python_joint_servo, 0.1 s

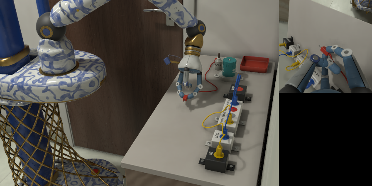R joints -10 54 10 82 -46 67 -37, 574 7 52, -3 -59 -81, 14 80 -59, 19, tips 0 27 100, 13 3 144, -12 4 144. Torso joints 534. Base. Camera 796 -1103 712, -30 82 -49, 95 31 -6
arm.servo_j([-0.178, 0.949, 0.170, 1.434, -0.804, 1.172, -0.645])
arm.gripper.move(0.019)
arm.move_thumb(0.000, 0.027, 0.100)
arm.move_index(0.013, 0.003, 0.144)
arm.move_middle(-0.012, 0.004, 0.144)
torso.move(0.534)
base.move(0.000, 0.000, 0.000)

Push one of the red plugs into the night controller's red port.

arm.servo_j([-0.125, 0.831, 0.182, 1.628, -0.794, 1.053, -0.480])
arm.gripper.move(0.004)
arm.move_thumb(0.000, 0.028, 0.100)
arm.move_index(-0.001, 0.000, 0.138)
arm.move_middle(0.003, 0.003, 0.136)
